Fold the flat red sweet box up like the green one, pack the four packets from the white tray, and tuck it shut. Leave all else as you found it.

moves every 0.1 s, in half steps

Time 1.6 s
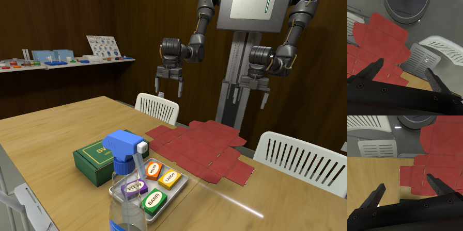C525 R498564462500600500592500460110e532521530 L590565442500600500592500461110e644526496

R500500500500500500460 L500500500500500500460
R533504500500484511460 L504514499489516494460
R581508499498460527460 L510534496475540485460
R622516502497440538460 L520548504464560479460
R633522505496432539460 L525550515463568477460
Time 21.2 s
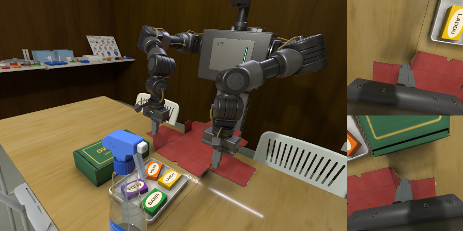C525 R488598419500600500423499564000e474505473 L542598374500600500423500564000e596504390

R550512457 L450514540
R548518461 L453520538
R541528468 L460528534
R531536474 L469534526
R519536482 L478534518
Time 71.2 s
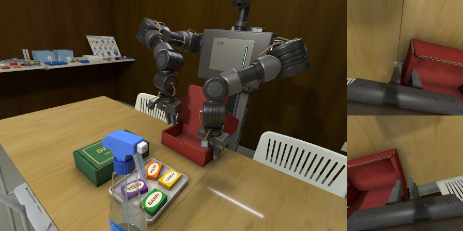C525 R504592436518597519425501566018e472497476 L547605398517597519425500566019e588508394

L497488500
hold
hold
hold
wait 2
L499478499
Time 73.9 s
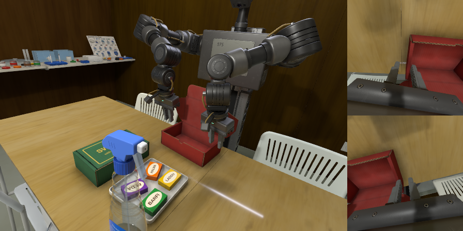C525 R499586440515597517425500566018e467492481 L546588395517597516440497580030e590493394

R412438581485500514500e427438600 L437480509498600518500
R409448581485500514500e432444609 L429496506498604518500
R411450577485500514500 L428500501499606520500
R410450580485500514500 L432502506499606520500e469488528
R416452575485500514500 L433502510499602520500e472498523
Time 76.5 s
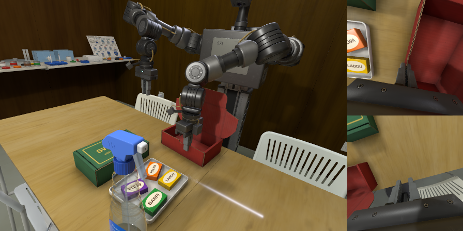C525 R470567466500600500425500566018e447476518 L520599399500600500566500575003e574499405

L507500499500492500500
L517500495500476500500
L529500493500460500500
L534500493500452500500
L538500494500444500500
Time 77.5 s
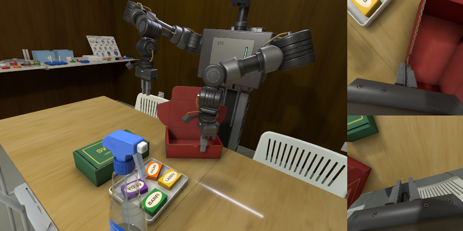C525 R470567466500600500425500566018e447476518 L537599399500600499487501599003e590502393

L544500527503420500500
L541500533501416499500
L535500538500416500500e525516488
L529500544500414500500e512498495
L522500548500414500500e503490497
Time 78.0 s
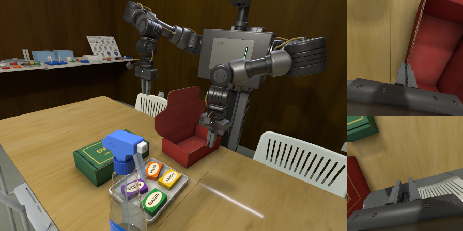C525 R470567466500600500425500566018e447476518 L545599407500600499430500572003e597505389

L515500549500412500500e496500501
L507500548500412500500e488508505
L499502550501414501500e481496509
L490500548500416500500e473496512
Re500502500 L484500545500418500500e470506517
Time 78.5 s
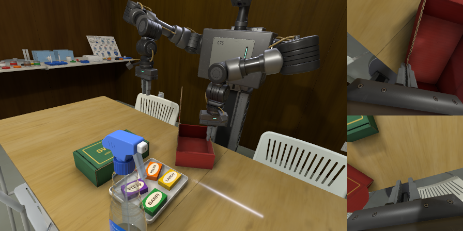C525 R470567466500600500425500566018e447476518 L546599418500600500400500506003e593504391

L477500540500420500500e465504521
L473500533500422500500e462492524
L471500527500426500500e467496520
L468500521499430501500e469506520
L467500517499434501500e474512516
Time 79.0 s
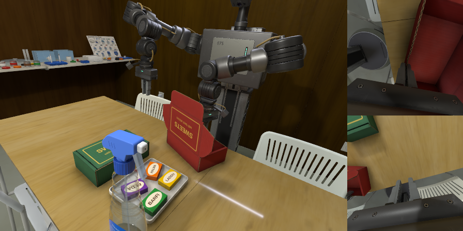C525 R470567466500600500425500566018e447476518 L539599427500600500420500441003e585505396

L468500513500440500500e472500520
L470500509500446500500e474488519
L472500505500454500500e477494519
L479500501499466501500e487500509
L490500501499482501500
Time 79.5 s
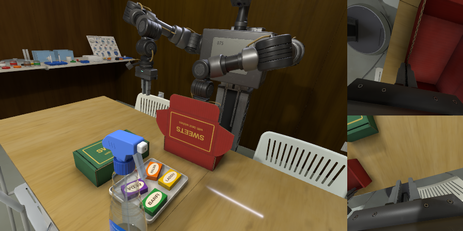C525 R470568466500600500425500566018e447476518 L532599428500600500448500414003e580505400

hold
hold
hold
B500500499
B500500492
B500500481
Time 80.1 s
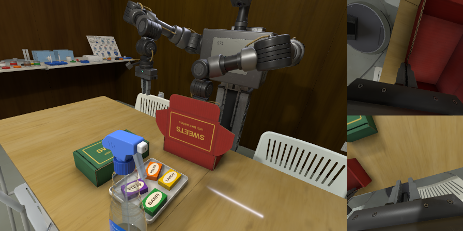C525 R470567467500600500426500567018e447476519 L532599429500600500449500414003e579505400

B500500475
L497500503 B500500483
L500500500500500500500
B500500499
B500500498
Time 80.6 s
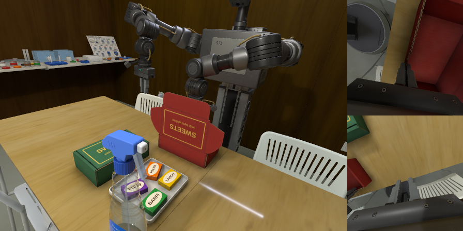C525 R467567473500600500429500570018e447476527 L527599432500600500444500417003e572505401

L500500500 B500500495
B500500493
B500500491
B500500489
B500500488
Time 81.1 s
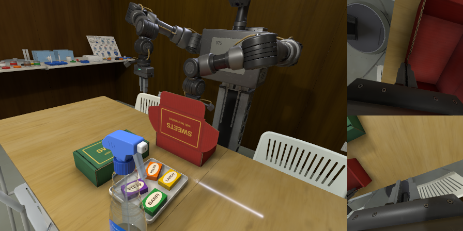C525 R466567476500600500431500572018e447476530 L524599434500600500442500418003e569505402

B500500487
B500500486
B500500484
B500500484
B500500483
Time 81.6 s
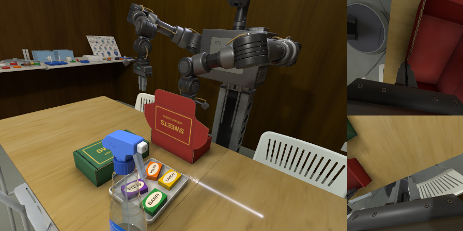C525 R463567484500600500435500576018e448476538 L519599438500600500437500422003e562505403

B500500483
B500500482
B500500482
B500500482
B500500483
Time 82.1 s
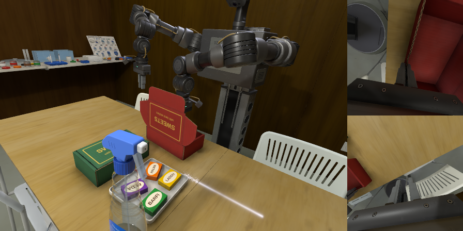C525 R460567493500600500441500580018e449476548 L513599443500600500432500426003e554505406

B500500483
B500500483
B500500483
B500500484
B500500486
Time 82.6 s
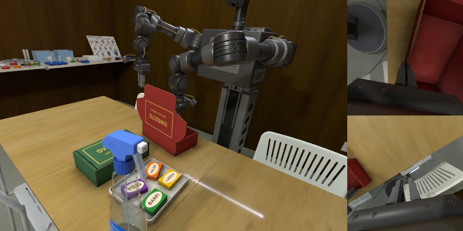C525 R459567501500600500445500584018e450476557 L509599448500600500428500430003e547505409

B500500487
B500500488
B500500489
B500500490
B500500492
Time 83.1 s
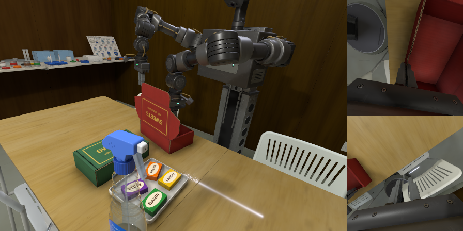C525 R458567507500600500449500586018e452476563 L506599452500600500425500433003e542505411

B500500493
B500500495
hold
hold
B500500500
B500500499
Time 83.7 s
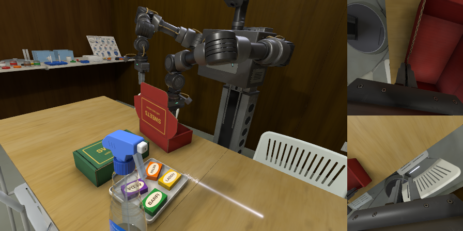C525 R458567509500600500450500587018e453476566 L504599453500600500424500435003e540505412

B500500498
B500500497
B500500497
B500500496
B500500495
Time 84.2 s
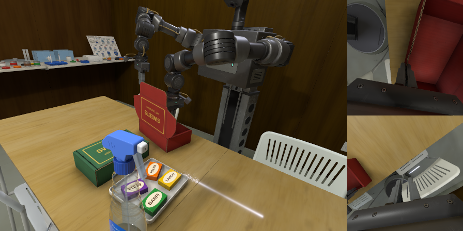C525 R457567510500600500451500587018e453476567 L504599454500600500424500435003e539505412

B500500494
B500500494
B500500493
B500500493
B500500493
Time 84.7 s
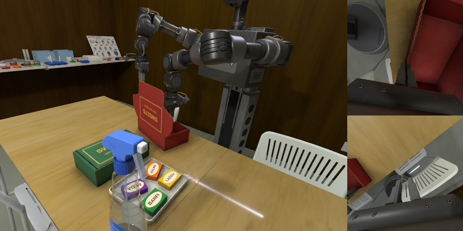C525 R457567514500600500453500588018e454476570 L502599457500600500422500437003e536505413

B500500492
B500500492
B500500491
B500500491
B500500500
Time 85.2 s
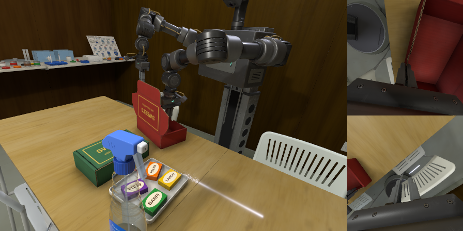C525 R457567518500600500456500590018e455476575 L500599460500600500420500440003e533505415

hold
hold
hold
hold
hold
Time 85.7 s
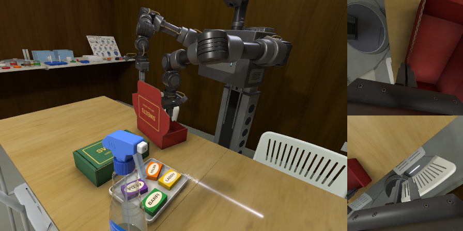C525 R457567517500600500455500589018e455476574 L500599459500600500421500439003e534505415

hold
hold
hold
hold
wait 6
B500500502
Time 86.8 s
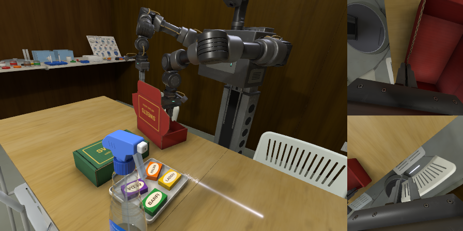C525 R457567517500600500455500589018e455476574 L500599459500600500421500439003e534505415

B500500505
B500500509
B500500509
L500500500500500500540 B500500500
L499500501500500500540
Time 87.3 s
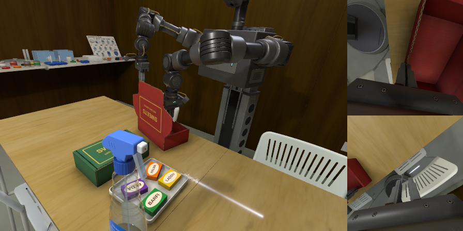C525 R457567514500600500453500588018e454476571 L502599457500600500422500437003e536505414

R500500506 L498500504500500500540
L498500504500500500540
L501500499500500500540
R502498496 L503500497500500500531
R500500497
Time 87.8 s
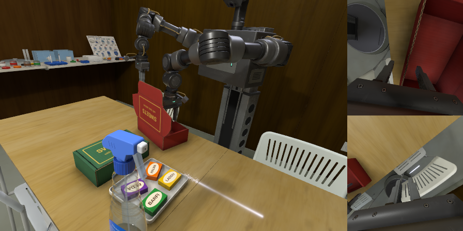C525 R457567515500600500454500589018e454476572 L501599458500600500422500438058e535505414

hold
R500500500 L500498500
L505462493500502500500e506462495
L512414481499504501500e518412487
L532410432496514501500e546404449
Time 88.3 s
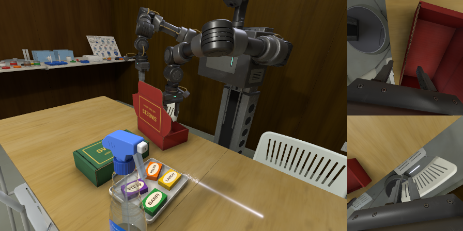C525 R457568515500600500454500589018e454476572 L502592456500600500421499439062e536498413

L555446373493526501500e574434415
L569482327490532501500
L573496310490534501500
L563498309490530501500
L549498308492526500500
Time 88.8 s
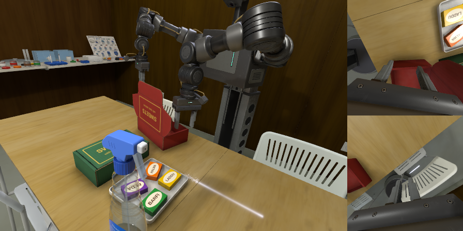C525 R457567515500600500454500589018e454476572 L518585413497600492408494462062e560488389

L517498310490526501500
L485502313490532501500
L446506335483550502500
L415510369476572503500
L393510402470588506500
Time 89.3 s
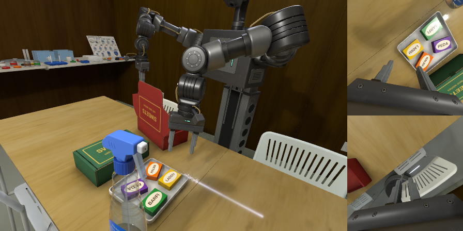C525 R457567515500600500454500589018e454476572 L509586374490598483401490504062e572490381

L386508420470592506500e454524524
L387508430470592506500e457536521
L385512432470592506500e460546521
L391536438471588507500e460566521
Re500502500 L400566445474580507500e452590531
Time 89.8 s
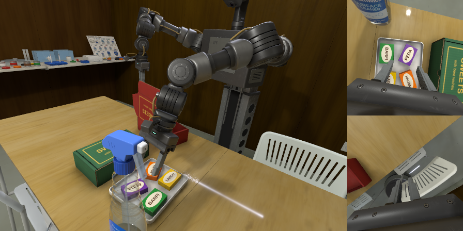C525 R457567515500600500454500589018e454476572 L484591356469592476431496572062e561500386

L429564465480556505500e461578528
L462536486490528504500
hold
hold
hold
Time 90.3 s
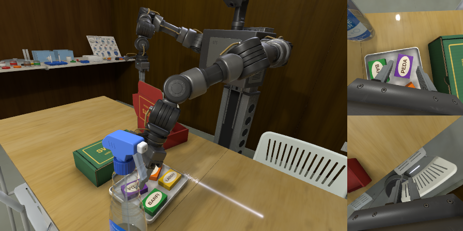C525 R457567515500600500454500589018e454477572 L477598353463590476446500584062e556510390

hold
hold
L497502503
L496502504
hold
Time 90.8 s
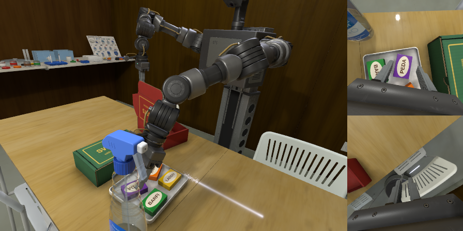C525 R457567515500600500454500589018e454477572 L476598353463590476445500584062e555510390

hold
hold
L502514496
L505530493
L506542495e500540503
L503542497e496542504
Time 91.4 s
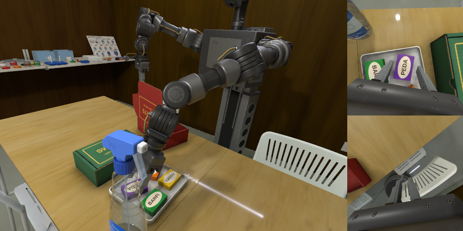C525 R457567515500600500454500589018e454477572 L477603352463590476445500584062e555514391

L501528499
hold
hold
hold
L500500500
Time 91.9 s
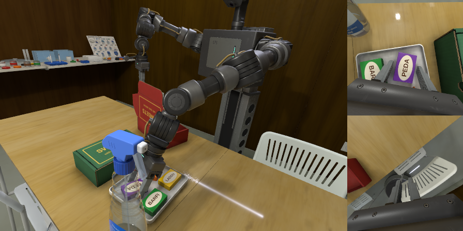C525 R457567515500600500454500589018e454477572 L477607352463590476445500584062e555518391

L500500500500500500484
hold
hold
hold
L501492501
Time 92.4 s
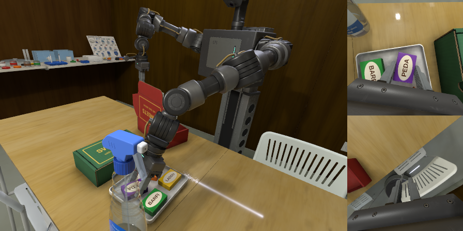C525 R457567515500600500454500589018e454477572 L477607352463590476445500584048e555518391

L510450505500492500500
L524406508500480500500
L560402521500452500500
L595432535500426500500
L616462543499408499500
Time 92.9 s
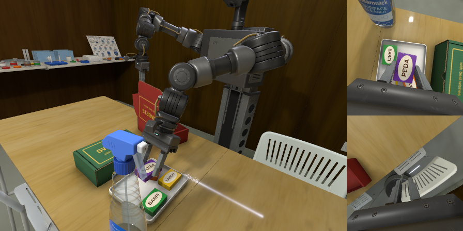C525 R457567515500600500454500589018e454477572 L490590357473590465419499559048e563505384

L620476544499404499500e514476492
L621482546500404500500e496468504
L618482549500404500500e488452514
L616482561501404499500e475440526
L609484579500406497500e460438539
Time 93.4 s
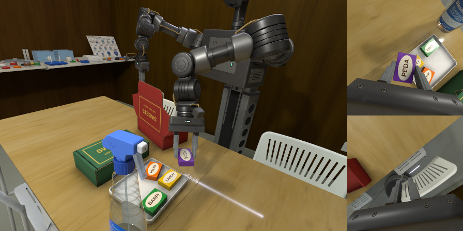C525 R457567515500600500454500589018e454477572 L515586368503590456400499491048e564495385

L582488621500412497500e439430564
L545494657500424497500e414434593
L493498678500446497500e395456619
L445500679500466497500e388480639
L403504666500482497500e393502653
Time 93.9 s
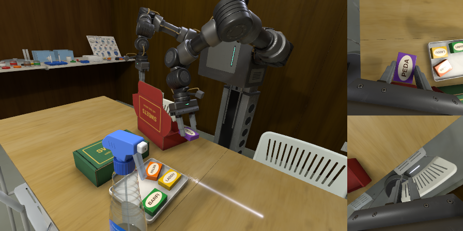C525 R457567515500600500454500589018e454476572 L519585408526590464420499440048e544483407

L382512652e402528659
L392534624e422554640
L416560594
L451592553
L482604519
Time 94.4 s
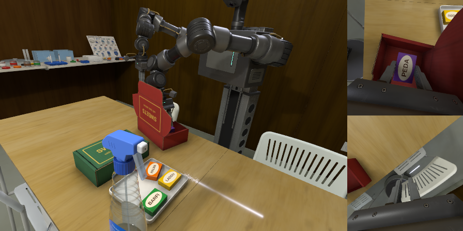C525 R457567515500600500454500589018e454476572 L498598432528589465422500438048e526497438

L499584501
L501548499
R501500501 L499516499
hold
L500500500
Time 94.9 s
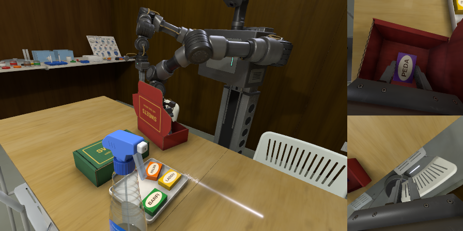C525 R457567515500600500454500589018e454477572 L498607432527590465421500438048e524506440

hold
L501500499
L501500499500500500511
hold
hold
hold
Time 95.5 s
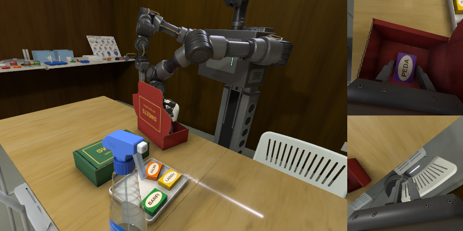C525 R457568515500600500454500589018e454477572 L498607432527590465421500438058e525506440

L503472500
L504422502
L519390485501504501500
R501498499 L547394457506512500500
L581428417508520500500
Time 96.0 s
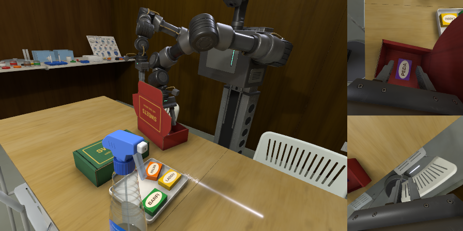C525 R457568515500600500454500589018e454477572 L502590429526590465419500441059e529491432

L609462383513528499500e589428352
L615488356513530499500e606448350
L601494338510526499500
L562498331510526499500e611498376
L515502331513532499500e598524396
